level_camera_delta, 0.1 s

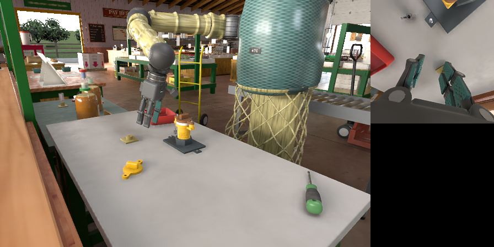R -133 258 812, -24 96 10, -38 0 -92, 46. Camera 331, 0 32 95, 100 -2 0

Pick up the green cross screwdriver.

R489498489504545506503
